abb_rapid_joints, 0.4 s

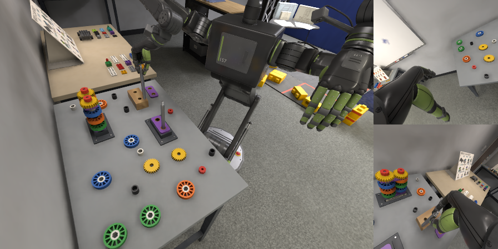R joints 133 42 -119 121 -91 104 -29, 428 -257 195, 21 2 -98, 16 -99 1, 2, tips 15 33 124, 16 55 126, 6 44 66, -10 40 59, -20 38 54. L joints 117 71 -75 112 89 -97 40, 418 327 308, 0 0 -100, -100 0 0, 96, tips 15 12 123, 21 -106 124, 4 -106 125, -13 -107 122, -28 -104 102. Torso joints 338. Base. Camera 874 250 565, -60 -36 -71, -57 82 7
T_ROB_R: MoveAbsJ [133.0,42.5,-119.1,120.7,-90.9,104.3,-28.8], vmax, fine, tool0;
T_ROB_R: g_MoveTo 1.7;
T_ROB_R: Set_thumb [14.6,32.7,124.2];
T_ROB_R: Set_index [16.1,55.0,125.5];
T_ROB_R: Set_middle [6.5,43.8,65.7];
T_ROB_R: Set_ring [-10.1,40.3,58.6];
T_ROB_R: Set_little [-20.3,37.9,54.3];
T_ROB_L: MoveAbsJ [117.2,71.3,-74.7,111.7,89.4,-96.7,40.0], vmax, fine, tool0;
T_ROB_L: g_MoveTo 96.0;
T_ROB_L: Set_thumb [15.1,12.0,123.1];
T_ROB_L: Set_index [21.1,-105.6,124.2];
T_ROB_L: Set_middle [4.0,-106.2,125.3];
T_ROB_L: Set_ring [-12.5,-106.9,121.5];
T_ROB_L: Set_little [-28.1,-104.4,102.2];
Set_torso [338.2];
Set_base [0.0,0.0,0.0];

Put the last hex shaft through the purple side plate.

T_ROB_R: MoveAbsJ [129.5,30.9,-115.8,114.7,-87.6,102.7,-25.2], vmax, fine, tool0;
T_ROB_R: g_MoveTo 0.0;
T_ROB_R: Set_thumb [16.6,47.0,119.6];
T_ROB_R: Set_index [18.5,39.9,119.6];
T_ROB_R: Set_middle [6.5,43.7,65.4];
T_ROB_R: Set_ring [-10.0,40.6,58.4];
T_ROB_R: Set_little [-19.4,37.8,54.7];
T_ROB_L: MoveAbsJ [117.2,71.3,-74.7,111.7,89.5,-96.8,40.0], vmax, fine, tool0;
